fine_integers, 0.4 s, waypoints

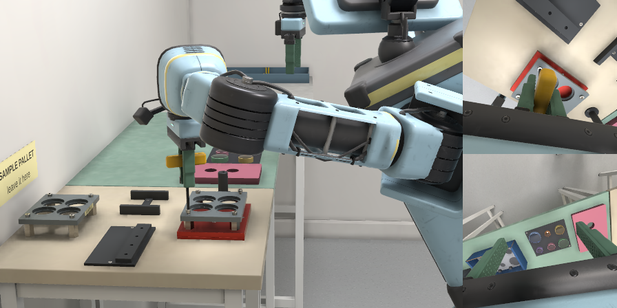R 375 -398 247, 0 0 -100, 0 100 0, 110. L 496 165 113, 0 0 -100, 50 -87 0, 15. Base. Camera 127 1398 511, 22 -94 -26, -98 -22 -2
37480,-39843,24742,-2,31398,2,11000,49624,16486,11318,30313,8102,-51,1512,0,0,0

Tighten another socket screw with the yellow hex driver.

37494,-39816,24687,0,31409,0,11000,49694,16607,11201,30727,-6531,14,37,-4,-3,0
